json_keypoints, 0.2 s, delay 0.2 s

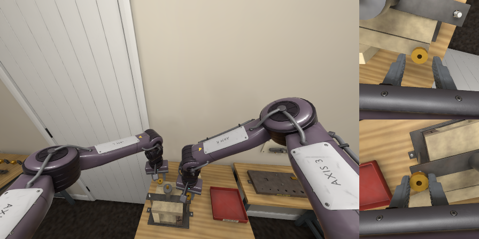R 453 -84 199, 0 0 -100, 35 94 0, 28. L 559 59 200, 1 -4 -100, 3 100 -4, 42. Base. Camera 149 -11 815, 86 -9 -51, -10 -99 0
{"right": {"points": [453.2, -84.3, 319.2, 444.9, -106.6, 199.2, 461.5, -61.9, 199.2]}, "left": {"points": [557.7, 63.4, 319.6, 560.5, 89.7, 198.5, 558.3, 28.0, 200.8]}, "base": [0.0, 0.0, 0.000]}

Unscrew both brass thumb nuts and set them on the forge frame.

{"right": {"points": [474.8, -63.4, 322.1, 466.7, -78.5, 202.1, 482.9, -47.8, 202.2]}, "left": {"points": [518.3, 128.5, 323.5, 553.1, 102.4, 207.5, 517.6, 54.6, 224.1]}, "base": [-0.1, -0.2, 0.000]}
